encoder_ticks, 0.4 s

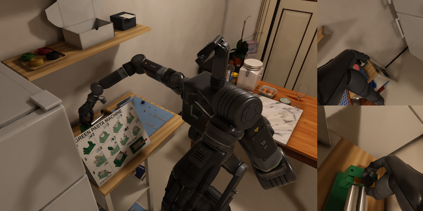R joints 51 90 -70 81 106 -35 -22, 412 -604 142, 0 -2 -100, 100 6 0, 21, tips 8 27 124, 32 59 126, 13 67 125, -10 41 62, -22 41 56. L joints 114 36 -48 63 63 -113 17, 515 322 622, 0 0 -100, -100 0 0, 96, tips 15 12 123, 21 -106 124, 4 -106 125, -13 -107 122, -28 -104 102. Torso joints 361. Base. Camera 746 514 1090, -50 -62 -61, -77 63 -2
2628,3074,1252,2966,3253,1646,1800,21,8,27,124,32,59,126,13,67,125,-10,41,62,-22,41,56,3341,2458,1498,2763,2764,758,2240,96,15,12,123,21,-106,124,4,-106,125,-13,-107,122,-28,-104,102,361,0,0,2048

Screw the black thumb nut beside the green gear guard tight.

2628,3074,1252,2966,3253,1646,1800,2,15,40,122,26,54,125,10,58,124,-10,42,62,-22,41,56,3341,2458,1498,2763,2764,758,2240,96,15,12,123,21,-106,124,4,-106,125,-13,-107,122,-28,-104,102,361,0,0,2048
